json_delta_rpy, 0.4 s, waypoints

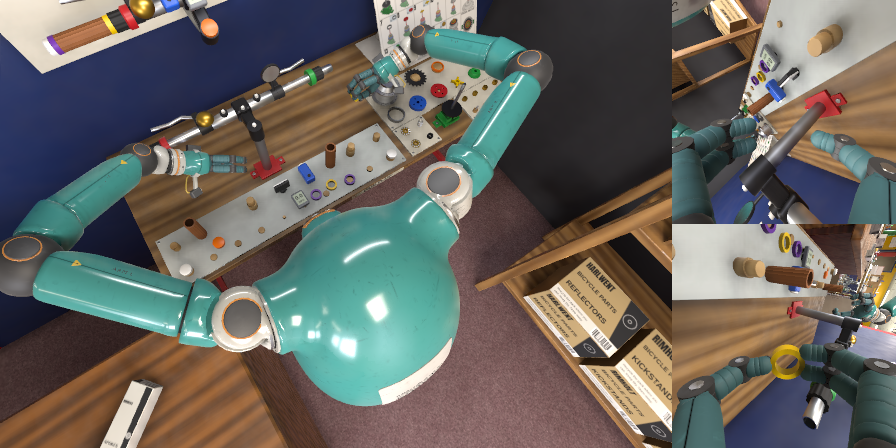R 476 -295 137, 10 84 -54, -19 54 82, 25, tips 0 -20 129, 12 23 130, -12 23 131. L 445 86 139, -14 -78 -61, 65 39 -65, 54, tips 0 36 134, 12 -35 135, -12 -36 135. Base. Camera -67 134 932, 28 -21 -94, -54 -84 3

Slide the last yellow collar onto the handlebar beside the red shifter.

{"right": {"position": {"x": 77.4, "y": -11.9, "z": 34.9}, "rotation": {"roll": 28.2, "pitch": -1.1, "yaw": -5.3}, "grip": 0.09, "thumb": {"thumb_x": 0.0, "thumb_y": 13.0, "thumb_z": -7.0}, "index": {"index_x": 0.0, "index_y": -12.0, "index_z": -6.0}, "middle": {"middle_x": 0.0, "middle_y": -12.0, "middle_z": -6.0}}, "left": {"position": {"x": -52.4, "y": -101.3, "z": -39.1}, "rotation": {"roll": 21.7, "pitch": -8.6, "yaw": -17.5}, "thumb": {"thumb_x": 0.0, "thumb_y": 0.3, "thumb_z": 0.1}, "index": {"index_x": 0.0, "index_y": 0.1, "index_z": 0.1}, "middle": {"middle_x": 0.0, "middle_y": 0.7, "middle_z": -0.6}}, "base": {"forward": 0.0, "left": 0.1, "turn_left": 0.0}}
